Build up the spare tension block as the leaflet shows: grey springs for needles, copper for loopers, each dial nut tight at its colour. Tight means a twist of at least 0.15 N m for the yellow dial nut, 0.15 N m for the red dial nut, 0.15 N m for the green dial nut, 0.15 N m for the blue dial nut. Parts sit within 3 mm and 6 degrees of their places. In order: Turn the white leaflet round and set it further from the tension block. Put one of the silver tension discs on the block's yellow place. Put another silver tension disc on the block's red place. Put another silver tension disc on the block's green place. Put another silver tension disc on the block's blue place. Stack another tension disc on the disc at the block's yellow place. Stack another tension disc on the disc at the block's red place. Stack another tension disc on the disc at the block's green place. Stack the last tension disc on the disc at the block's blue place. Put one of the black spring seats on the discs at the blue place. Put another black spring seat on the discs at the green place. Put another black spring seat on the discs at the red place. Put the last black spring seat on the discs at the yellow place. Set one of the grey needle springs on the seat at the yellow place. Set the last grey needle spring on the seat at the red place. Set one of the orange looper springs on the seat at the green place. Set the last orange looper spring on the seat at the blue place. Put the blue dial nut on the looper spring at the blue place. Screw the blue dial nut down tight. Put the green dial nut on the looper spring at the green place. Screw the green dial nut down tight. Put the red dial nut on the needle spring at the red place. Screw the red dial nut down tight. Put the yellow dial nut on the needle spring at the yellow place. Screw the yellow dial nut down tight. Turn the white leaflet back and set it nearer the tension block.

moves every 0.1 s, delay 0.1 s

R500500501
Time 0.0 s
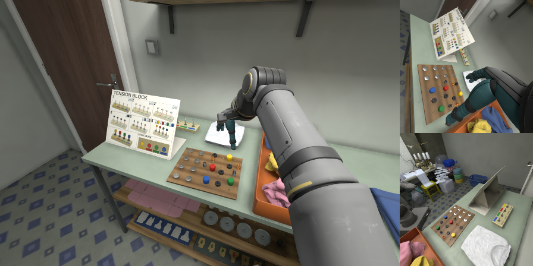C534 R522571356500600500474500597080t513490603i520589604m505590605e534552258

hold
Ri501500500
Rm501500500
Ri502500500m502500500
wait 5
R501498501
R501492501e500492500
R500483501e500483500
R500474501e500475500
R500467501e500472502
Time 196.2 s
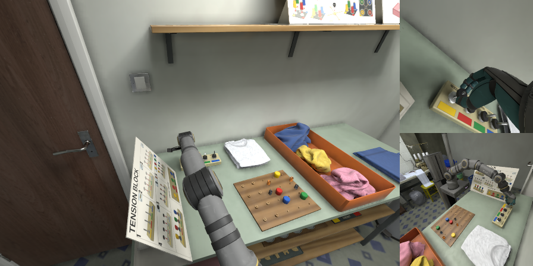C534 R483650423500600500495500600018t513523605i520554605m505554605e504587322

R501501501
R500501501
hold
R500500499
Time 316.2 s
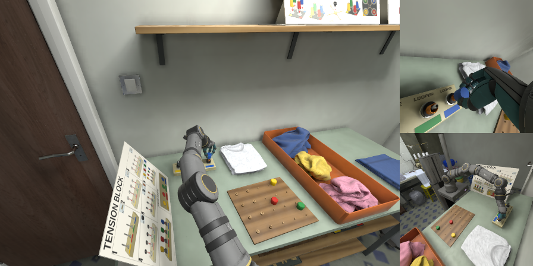C534 R514647423500600500572500569019t508523604i521553605m504556606e501594324

R501499499500499500500t499499500m500501500
R501498499500498500500t500499500i499501500m500502500
R503489498t500498500i500501500m500502500
R507479497t500495500i500505500m500505500
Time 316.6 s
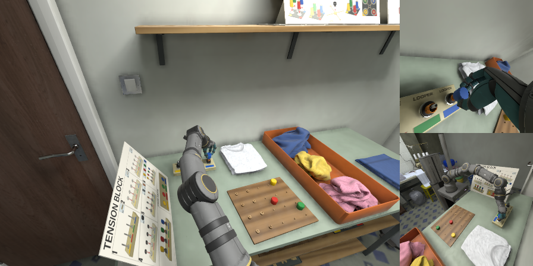C534 R515646422500600500571499570024t507521604i522556606m505559606e501594324

R520475491500498500500t503492500i500509499m500507499
R535478484500497500500t504494500i498508499m500504499
R550484477500496500500t504497500i498504499
R559491472499496500500i499501500
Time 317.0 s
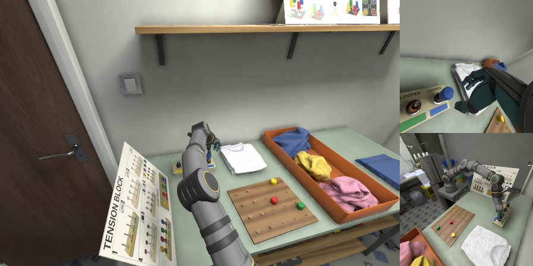C534 R522639419500600501570499572037t510514604i521564605m505564605e501587321

R564496470499495500500e514466481
R566499469499495500500t501500500
R566499468500495500500i500499500
R565499467500495500500
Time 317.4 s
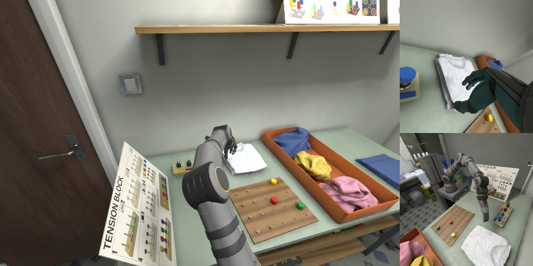C534 R542638409500600500566500576038t512514604i520565605m505564605e505575315

R564500465500495500500
R564500464500495500500
R562500462499495500500
R561499461499495500500
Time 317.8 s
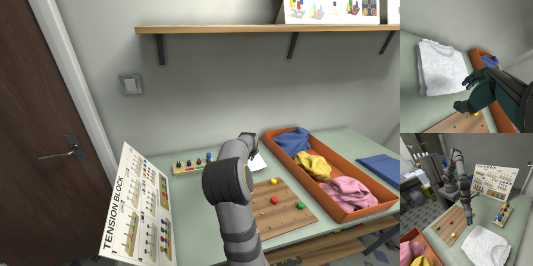C534 R563638398500600501561500579037t512514604i520564605m505564605e515566309

R559499458500495500500
R558500456500495500500
R556500454500495500500
R555500452500495499500
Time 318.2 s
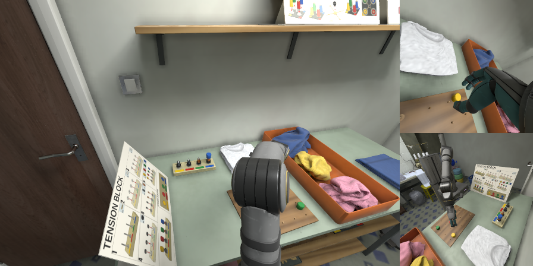C534 R582638384500600500556500583037t512514604i520564605m505564605e528559302

R554499451500494499500
R552501451500494500500
R548508455499495500500
R542518460499495500500
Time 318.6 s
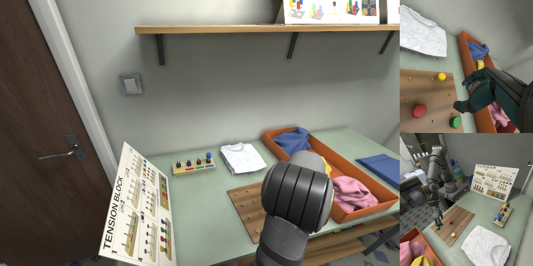C534 R599638368500600501551500586037t512514604i520564605m505564605e539555294

R531528471
R520534481500497500500
R510532490
R504526495
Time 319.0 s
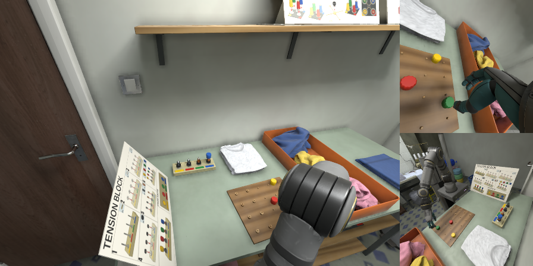C534 R609645359500600500548500588037t512514604i520564605m505564605e546557294

R502517498
hold
hold
hold
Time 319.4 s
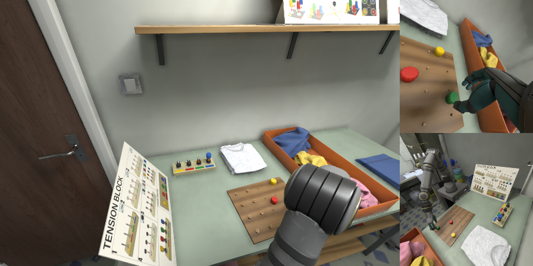C534 R610652357500600500547500588037t512514604i520564605m505564605e550558295

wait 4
R500508501
R499516501
R499522501
R499521501
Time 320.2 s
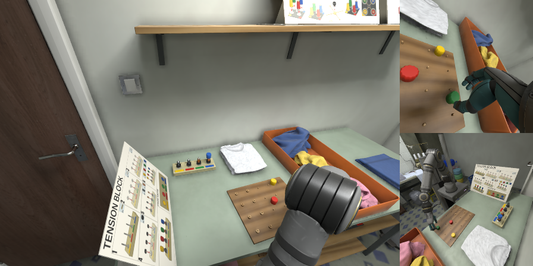C534 R610654357500600500547500588037t512514604i520564605m505564605e551559296

R500518500e508506506
R500514500
R500509500
hold
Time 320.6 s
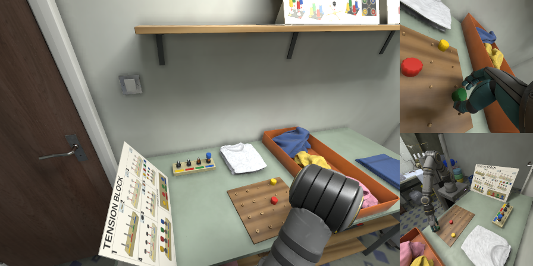C534 R610661357500600500547500588037t512514604i520564605m505564605e554561298

hold
hold
hold
Rt500505500i500496500m500495500
hold
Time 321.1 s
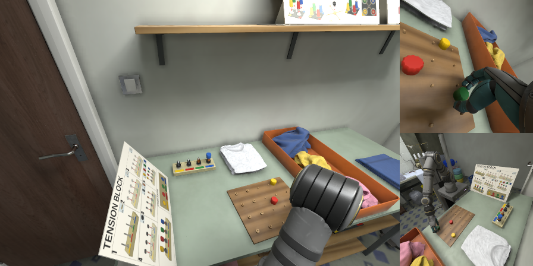C534 R610662357500600500547500588037t512514604i520564605m505564605e555562298

Ri500496500m500495500
Rt500504500i500496500m500495500
Rt500504500i500496500m500495500
Rt500504500i500496500m500495500
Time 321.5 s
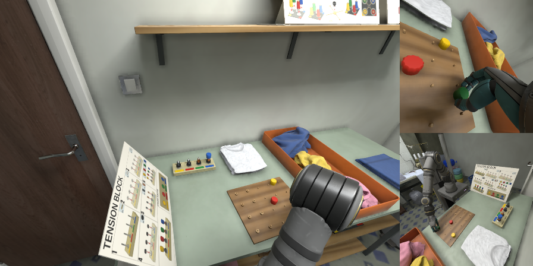C534 R610662357500600500547500588027t512519604i520559605m505558605e555562298

Rt500499500i500496500m501500500
Ri500498500
Rt501505499i499499500m500497499
Rt501511498i499498499m500494498
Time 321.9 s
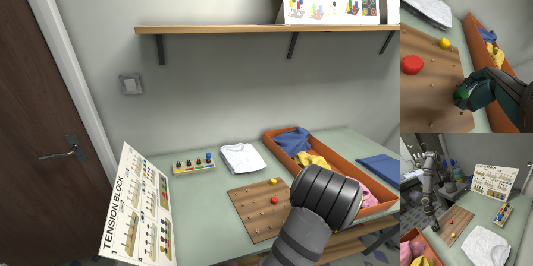C534 R610662357500600500547500588024t512519605i520555605m506557606e555561298

Rt501509499i500499500m500496499
Rt501508498i500498499
R500496501t500509498i500497499m500495498
R500490501
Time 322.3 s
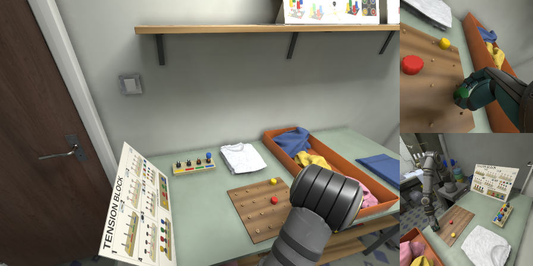C534 R610662357500600500547500588022t513521604i520556605m506556606e555561298

R499481501
R498472501500499500500
R495463504500496500500
R490455509500493500500t500509498i499496499m499494498
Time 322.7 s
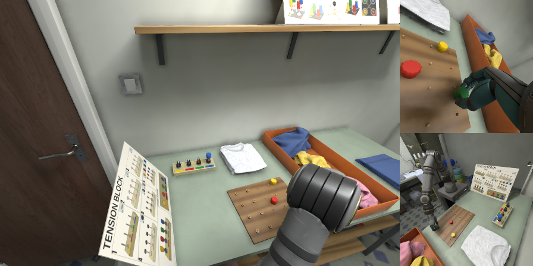C534 R610657358500600500547500588022t513522604i520556605m506556605e552560297

R480454518500489500500
R468458528499486500500t500510498
R457469537499485500500
R450480544500484500500
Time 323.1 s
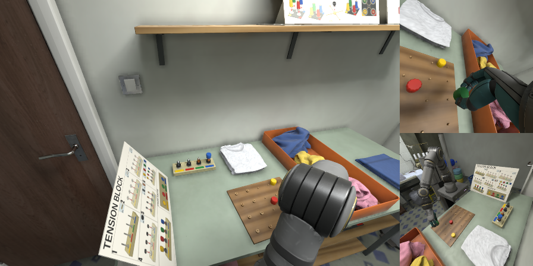C534 R606644361500600501539499592021t513522604i520556605m505556605e546556293

R447490546500484500500
R445496547500484500500t501511497
R443499546500484500500
R442500545500484500500
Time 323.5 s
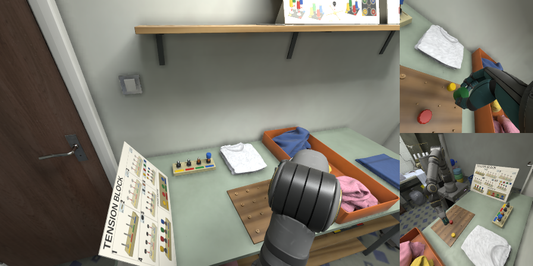C534 R588638377500600500520500598021t513522604i520556605m505556605e542556296

R440500542500483500500i499495499m500493498
R439500540500483500500t500511497
R437500537501484500500
R436499535501484501500
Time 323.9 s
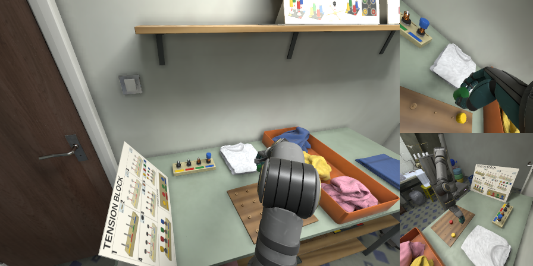C534 R569638391500600499501501600021t513522604i520556605m505556606e539559301

R435499532501484501500
R434500530500484501500
R433500528500484500500
R432500526500484500500
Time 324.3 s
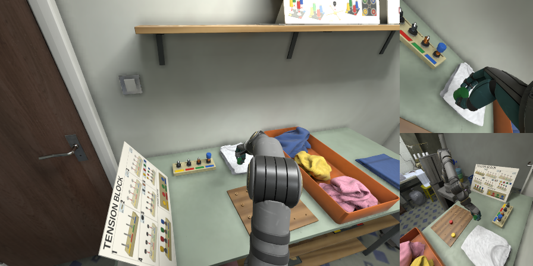C534 R551637401500600500486500599021t512522604i520556605m505556606e535562307

R432500525501484500500
R432500523501483500500
R434500523501484500500
R437500521500485500500
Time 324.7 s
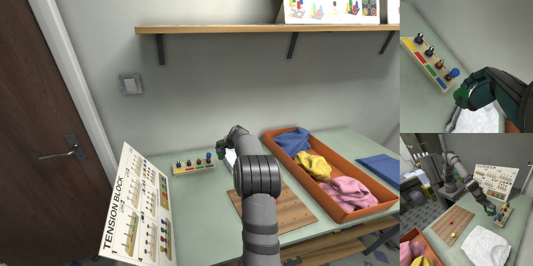C534 R526638411500600500465500594021t512522604i520556605m505556606e530567313

R444500519500487501500
R452501516500490501500
R465505512
R478510507501497500500
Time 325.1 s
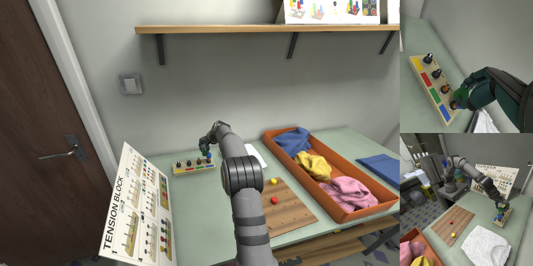C534 R509638417500600499452501588021t512522604i520556605m505556606e525574320

R490512504
hold
R499504501
hold
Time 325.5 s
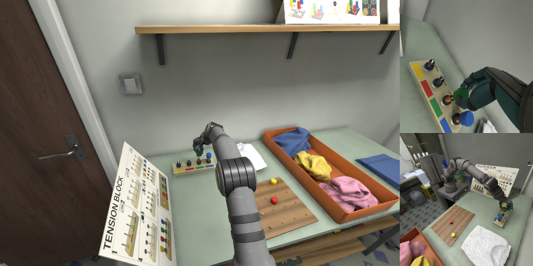C534 R501641420500600500449500586021t512522604i520556605m505556606e523577322

hold
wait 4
R501501499
R501503499
R501505499
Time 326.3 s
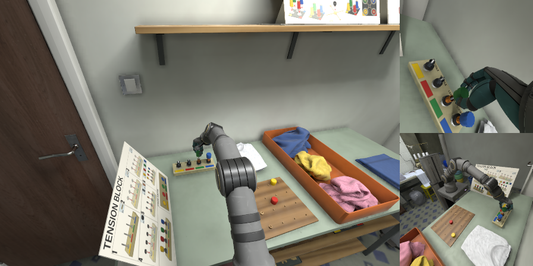C534 R501641420500600500449500586021t512522604i520556605m505556606e523577322

R501506499
R501506499
R501504499
R500503500
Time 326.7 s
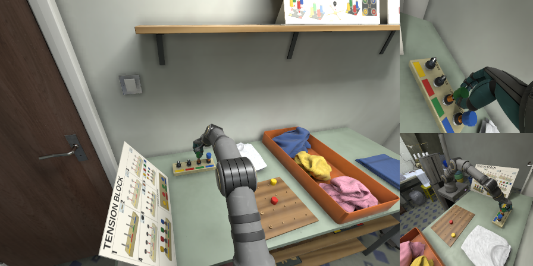C534 R501643419500600500449500586021t512522604i520556605m505556606e523577323

R500502500
hold
R500501501
hold
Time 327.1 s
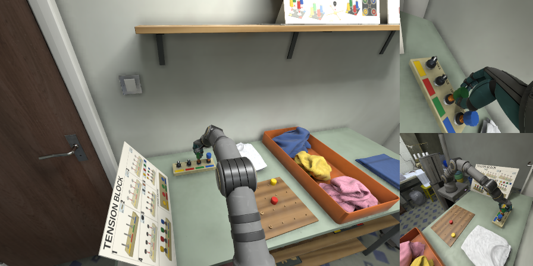C534 R501644419500600500449500586021t512522604i520556605m505556606e523578323

R501501501
R501501500
R501502500
R500503500
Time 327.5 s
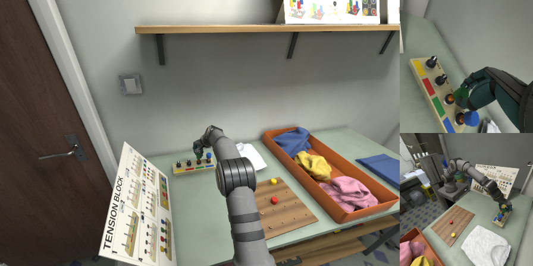C534 R501645420500600500449500586021t512522604i520556605m505556606e523578323

R500503500
R500503500
R500503499
R500502500500502500500
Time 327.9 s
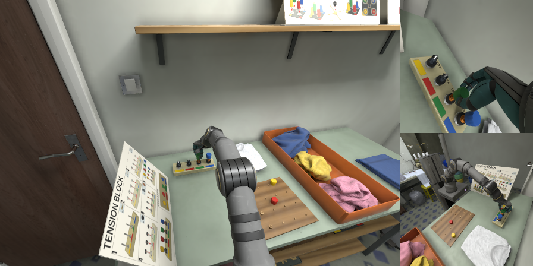C534 R501646420500600500449500586021t512522604i520556605m505556606e523578323

R500501500500505500500t499511497m500493497e493499498
R500501500499511500500e487497496
R500501500499518500500
R501501499499528500500
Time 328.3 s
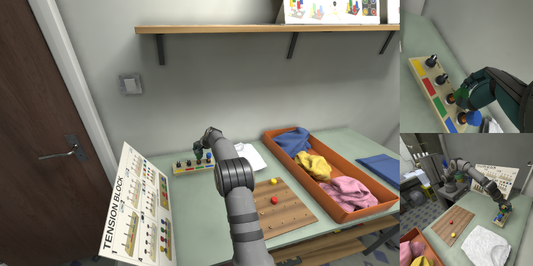C534 R501646420500600500453500588021t511522604i520555605m505556605e522578323

R501501500500535500500
R501501500500541500500
R501501500500543500500t503511498
R501500500500544500500
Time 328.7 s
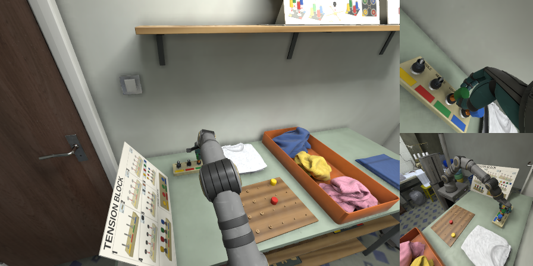C534 R501647420500600499486501599021t510522604i520555605m505556605e512577320

R501500500501544499500
R500500500501545499500
R500500499501547499500
R500500500500549499500
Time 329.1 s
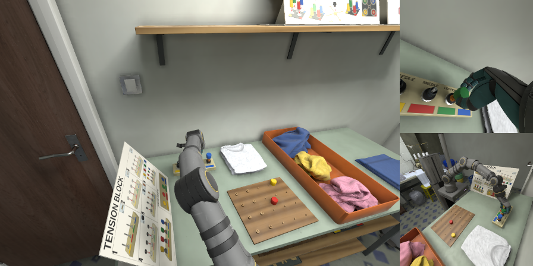C534 R501647420499600500535501594021t512522604i520556605m506556605e499584318

R500500500500547499500
R500501499500535499500
hold
hold
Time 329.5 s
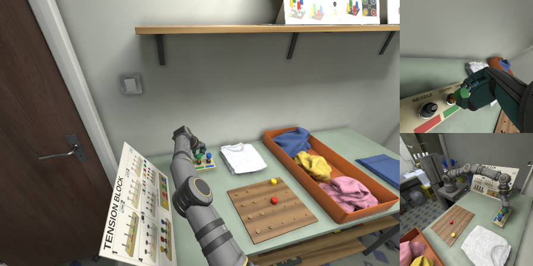C534 R501646420500600500577500564021t511522604i520555605m505556605e497598324

hold
hold
hold
R500499499500499500500t501505499i500497499m500496499
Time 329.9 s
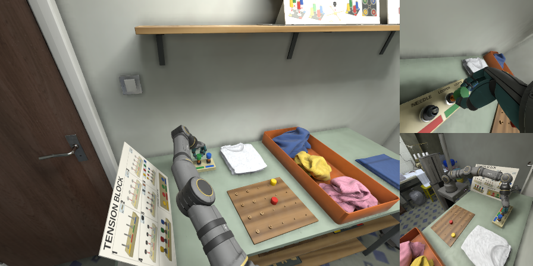C534 R501647420500600500581500559021t512522604i520556605m505556605e499601325

R500498500500495500500t499500500i500499500m500499500
R501498500500481500500t500499500i500501500m500501500
R501499500500464500500t500498500i500502500m500501500
R501499499500449500500t500498500i500502500m500502500
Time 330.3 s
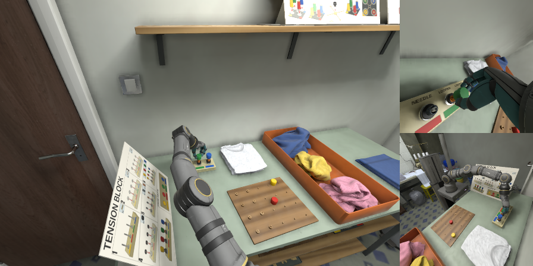C534 R501646420500600500577500564024t512521605i520557605m506557606e497599324

R501500498500440500500t500498500i500502500m500502500e517449483
R501501498500434500500
R501501499500432500500
R500498500501431500500i500501500
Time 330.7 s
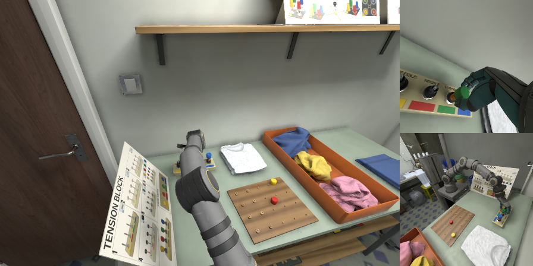C534 R502647419500600498516502599028t512519605i520559605m506560606e501582318

R500496501501430501500
R500494502502431502500
R501494503501434502500
R502495502501442503500
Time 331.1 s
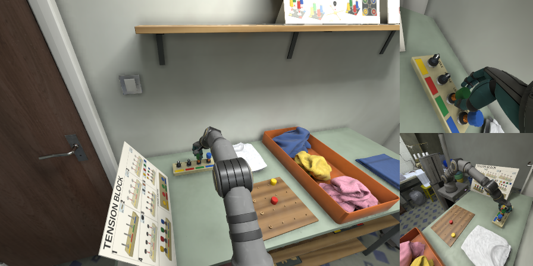C534 R500647419502600499442502581029t512518605i520560605m506560606e521579323

R504497501500461502500
R504499500500480502500
hold
hold
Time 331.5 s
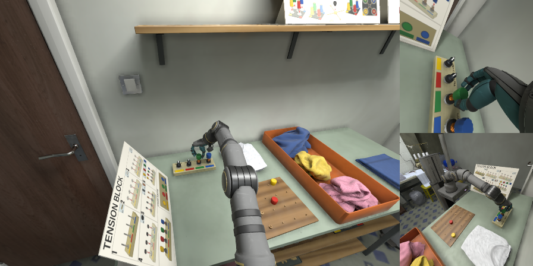C534 R501646420500600500413500550030t512518605i520560605m506560606e529592331

hold
R501499499500499500500t500503500i500499500m500498500
R501499499500498500500t500506500i500495500m500494500
R501499500500497500500t500506500
